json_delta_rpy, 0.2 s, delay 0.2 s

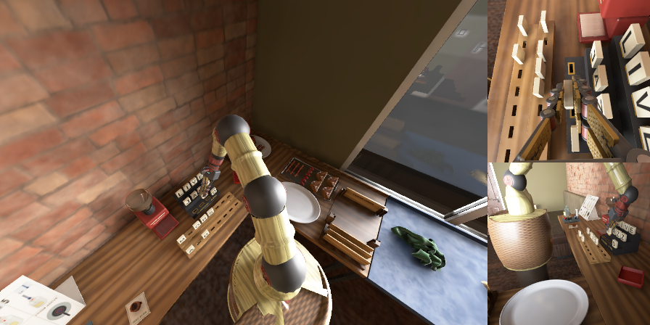R 599 33 160, -15 59 -79, 97 25 0, 13. Base. Camera 43 143 1046, 52 -39 -76, -60 -80 0

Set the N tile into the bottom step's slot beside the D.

{"arm": {"position": {"x": 0.1, "y": -0.5, "z": 0.0}, "grip": 0.00}}
